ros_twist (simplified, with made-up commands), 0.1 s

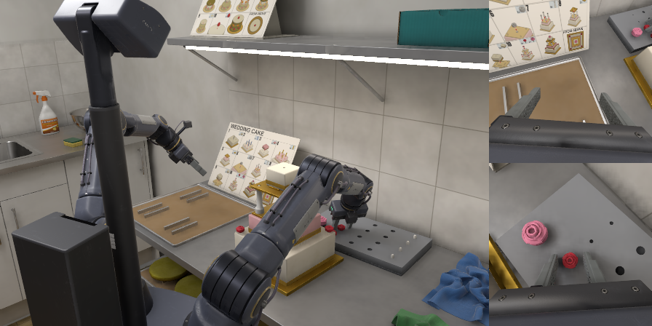R 742 -213 49, 40 31 -87, 61 -79 0, 42. L 671 310 205, 49 -42 -77, -65 -76 0, 100. Base. Camera -573 -590 749, 82 47 -33, 48 -87 -3

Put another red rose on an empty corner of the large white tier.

right_twist: {linear: {x: -0.002, y: 0.003, z: -0.003}, angular: {x: 0.00, y: 0.00, z: 0.00}}
right_gripper: {position: 0.042}
left_twist: {linear: {x: 0.000, y: 0.000, z: 0.000}, angular: {x: 0.00, y: 0.00, z: 0.00}}
left_gripper: {position: 0.100}
cmd_vel: {linear: {x: 0.000, y: 0.000}, angular: {z: 0.00}}
